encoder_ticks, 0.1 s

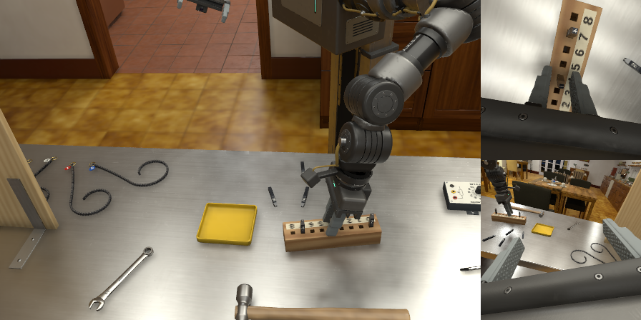R joints 95 41 -96 144 0 -42 -111, 442 1 303, 50 87 -7, 81 -43 40, 110. L joints -36 114 7 90 -43 21 -96, 470 618 56, 23 -11 -97, -43 -90 0, 26. Torso joints 688. Camera 873 1135 771, -31 -71 -63, -88 46 -9
3123,2519,950,3684,2049,1571,782,110,1641,3342,2127,3070,1558,2291,959,26,688

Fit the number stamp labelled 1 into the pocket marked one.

3123,2519,951,3684,2049,1571,782,110,1639,3342,2128,3069,1559,2291,960,26,688
